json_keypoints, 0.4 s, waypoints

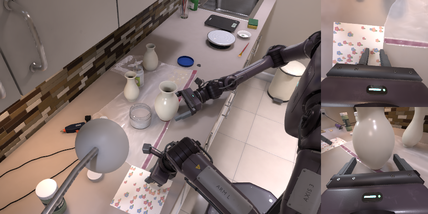R 554 43 46, 62 74 -24, 77 -64 0, 110. L 478 366 34, 45 4 -89, 10 -100 1, 31. Camera 269 761 827, 30 -64 -71, -88 -47 4
{"right": {"points": [478.7, -45.7, 75.6, 504.0, 85.1, 46.2, 603.2, 1.6, 46.1]}, "left": {"points": [424.5, 361.0, 140.8, 480.8, 340.7, 33.8, 475.9, 391.0, 33.5]}}

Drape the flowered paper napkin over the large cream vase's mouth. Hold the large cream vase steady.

{"right": {"points": [493.1, -28.3, 69.2, 527.5, 95.2, 40.7, 609.0, 26.6, 40.8]}, "left": {"points": [430.0, 360.1, 122.1, 486.7, 344.5, 15.4, 482.5, 386.8, 15.4]}}
